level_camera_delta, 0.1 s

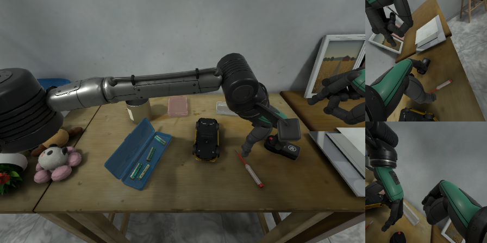R 277 203 283, -28 71 65, -28 -71 65, 0, tips 21 44 80, 17 48 125, 6 43 75, -10 40 66, -22 39 60. L 184 314 250, 0 100 0, -95 0 -31, 74, tips 15 -4 124, 24 -93 126, 6 -93 125, -10 -40 66, -21 -39 59. Base. Head 5 25. Camera 417, -2 67 75, 100 2 0

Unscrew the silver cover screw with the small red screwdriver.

Rt500501500i500499500m500500500r500500500l500499501 L500507500500500500478t500487500i500510500m500512500r500500500l500500500 B500500500 E499500
